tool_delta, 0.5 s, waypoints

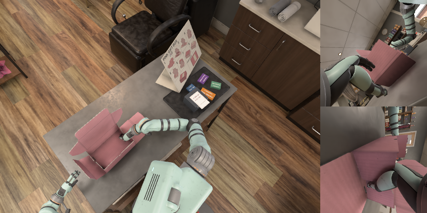R -172 1228 436, -46 79 41, -67 -1 -74, 0, tips 13 36 104, 17 45 105, 1 44 105. L -400 1190 177, 39 54 75, -29 84 -45, 62, tips 12 -2 105, 18 -76 105, 3 -76 106. Base. Camera 1252, 4 89 46, 100 -4 0

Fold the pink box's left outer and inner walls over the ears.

R503499504500498500501t505533479i499478488m503490494 L501505509501500500501t500500500i500500500m500500500 B500500500
